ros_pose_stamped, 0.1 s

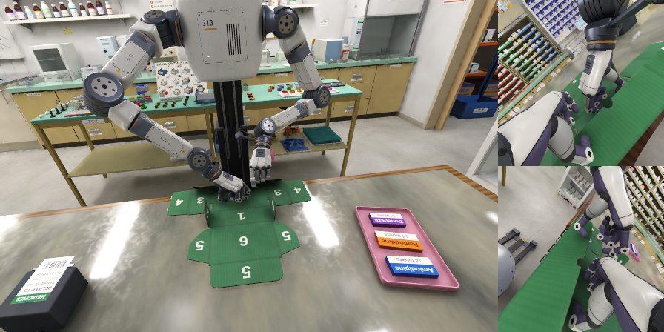R 380 -22 -1, 7 0 -100, 9 100 0, 30, tips 15 16 107, 16 77 107, 7 44 74, -10 40 66, -21 39 59. L 353 65 47, 24 -8 -97, -92 29 -26, 29, tips 16 -17 107, 16 -79 108, 6 -43 74, -9 -41 66, -21 -39 60. Base. Camera 1041 -15 569, -84 7 -53, 12 99 -5
right_pose: {position: {x: 0.3803, y: -0.0221, z: -0.0008}, orientation: {x: 0.043, y: 0.998, z: -0.001, w: 0.037}}
right_gripper: {position: 0.0299}
right_thumb: {thumb_x: 0.0152, thumb_y: 0.0157, thumb_z: 0.1070}
right_index: {index_x: 0.0160, index_y: 0.0774, index_z: 0.1071}
right_middle: {middle_x: 0.0065, middle_y: 0.0439, middle_z: 0.0743}
right_ring: {ring_x: -0.0097, ring_y: 0.0401, ring_z: 0.0658}
right_little: {little_x: -0.0213, little_y: 0.0387, little_z: 0.0592}
left_pose: {position: {x: 0.3532, y: 0.0646, z: 0.0472}, orientation: {x: -0.584, y: 0.801, z: -0.106, w: 0.075}}
left_gripper: {position: 0.0293}
left_thumb: {thumb_x: 0.0158, thumb_y: -0.0167, thumb_z: 0.1066}
left_index: {index_x: 0.0161, index_y: -0.0785, index_z: 0.1076}
left_middle: {middle_x: 0.0061, middle_y: -0.0433, middle_z: 0.0745}
left_ring: {ring_x: -0.0095, ring_y: -0.0405, ring_z: 0.0660}
left_little: {little_x: -0.0210, little_y: -0.0390, little_z: 0.0596}
base: {forward: 0.0000, left: 0.0000, turn_left: 0.000}

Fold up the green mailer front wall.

right_pose: {position: {x: 0.3800, y: -0.0242, z: -0.0048}, orientation: {x: 0.044, y: 0.998, z: -0.001, w: 0.038}}
right_gripper: {position: 0.0334}
right_thumb: {thumb_x: 0.0157, thumb_y: 0.0144, thumb_z: 0.1076}
right_index: {index_x: 0.0150, index_y: 0.0800, index_z: 0.1094}
right_middle: {middle_x: 0.0065, middle_y: 0.0441, middle_z: 0.0738}
right_ring: {ring_x: -0.0100, ring_y: 0.0402, ring_z: 0.0656}
right_little: {little_x: -0.0206, little_y: 0.0390, little_z: 0.0588}
left_pose: {position: {x: 0.3260, y: 0.0665, z: 0.0642}, orientation: {x: -0.589, y: 0.797, z: -0.106, w: 0.075}}
left_gripper: {position: 0.0284}
left_thumb: {thumb_x: 0.0153, thumb_y: -0.0172, thumb_z: 0.1063}
left_index: {index_x: 0.0157, index_y: -0.0778, index_z: 0.1076}
left_middle: {middle_x: 0.0062, middle_y: -0.0431, middle_z: 0.0737}
left_ring: {ring_x: -0.0095, ring_y: -0.0406, ring_z: 0.0661}
left_little: {little_x: -0.0207, little_y: -0.0389, little_z: 0.0596}
base: {forward: 0.0000, left: -0.0001, turn_left: 0.000}
